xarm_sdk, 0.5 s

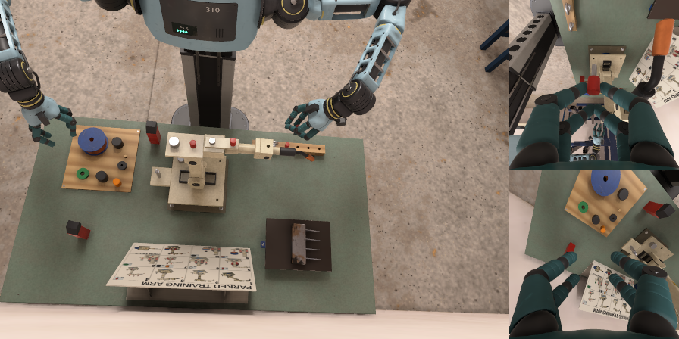R 391 -378 352, 21 15 -97, -57 82 0, 45, tips 19 -31 131, 19 30 131, -19 30 131, -19 -30 131. L 325 289 401, 1 -56 -83, 100 1 0, 11, tips 19 13 130, 19 -15 130, -19 -5 131, -19 5 131. Base. Camera 797 96 1325, -33 9 -94, -5 99 11
right.set_servo_cartesian([390.6, -378.2, 352.5, -179.9, 14.9, -144.9])
right.set_gripper_position(343)
right.move_thumb(18.6, -30.8, 131.3)
right.move_index(18.6, 30.5, 130.7)
right.move_middle(-18.6, 30.5, 130.7)
right.move_ring(-18.6, -30.5, 131.2)
left.set_servo_cartesian([325.1, 288.9, 401.3, 179.9, 34.1, 90.6])
left.set_gripper_position(87)
left.move_thumb(18.5, 13.1, 130.0)
left.move_index(18.6, -14.5, 130.4)
left.move_middle(-18.6, -5.2, 130.9)
left.move_ring(-18.6, 5.1, 131.1)
base.move(0.0, 0.0, 0.0)

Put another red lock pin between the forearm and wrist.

right.set_servo_cartesian([390.7, -377.9, 352.5, -180.0, 15.0, -144.9])
right.move_thumb(18.6, -30.2, 130.6)
right.move_index(18.6, 30.9, 130.7)
right.move_middle(-18.6, 30.9, 130.7)
right.move_ring(-18.6, -31.1, 130.7)
left.set_servo_cartesian([385.9, 219.8, 501.9, 180.0, 34.9, 90.6])
left.set_gripper_position(0)
left.move_thumb(18.5, 0.3, 124.3)
left.move_index(18.6, 6.1, 120.3)
left.move_middle(-18.6, 16.8, 117.6)
left.move_ring(-18.6, -17.7, 118.1)
base.move(0.0, -0.1, 0.0)
